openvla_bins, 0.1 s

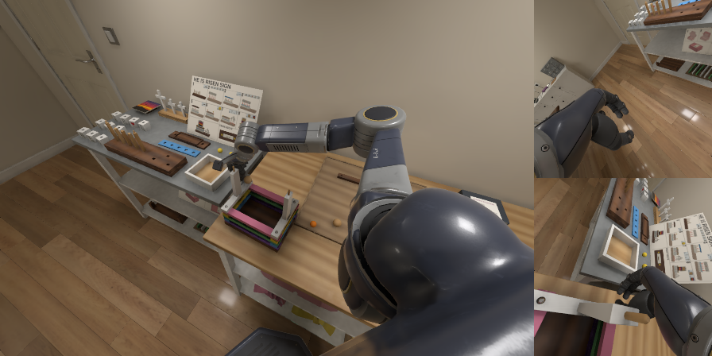R -96 -3 737, 18 69 70, -67 -44 60, 9, tips 18 40 121, 23 65 125, 6 63 124, -10 41 62, -21 40 55. L -538 292 273, 0 69 72, 70 52 -49, 32, tips 15 -23 124, 23 -70 125, 7 -70 125, -10 -40 66, -22 -39 59. Base. Head -34 46. Camera 651, 0 -69 -72

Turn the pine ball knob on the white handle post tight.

128 128 128 128 128 128 94 127 125 128 128 128 128 128 128 128 128 128 128 128 128 128 128 128 128 128 128 128 86 128 128 128 128 128 128 128 128 128 128 128 128 128 128 128 128 128 128 128 128
